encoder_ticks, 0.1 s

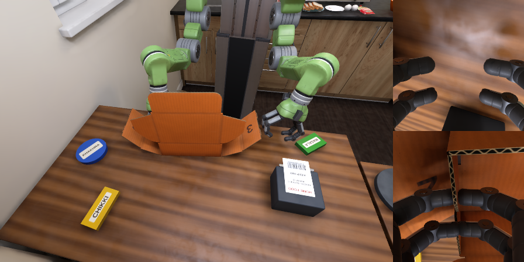R joints -3 -11 61 67 141 122 35, 563 -156 56, 30 8 -95, -28 96 -1, 0, tips 19 -8 130, 18 6 130, -18 5 127, -18 -6 127. L joints 18 -32 63 88 146 135 44, 447 246 48, 28 -19 -94, -23 94 -26, 46, tips 18 31 131, 18 -30 131, -18 -30 131, -18 31 130. Torso joints 688. Base. Camera 945 148 597, -59 -26 -76, -35 93 -4
2013,1925,2741,2805,3657,3442,2451,0,19,-8,130,18,6,130,-18,5,127,-18,-6,127,2252,1688,2762,3051,3707,3584,2546,46,18,31,131,18,-30,131,-18,-30,131,-18,31,130,688,0,0,2048

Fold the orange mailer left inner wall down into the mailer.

2011,1934,2724,2792,3662,3432,2462,0,19,4,122,18,-13,117,-18,-11,117,-18,11,118,2250,1696,2744,3048,3714,3567,2558,46,18,31,131,18,-31,131,-18,-31,131,-18,30,130,687,0,0,2048
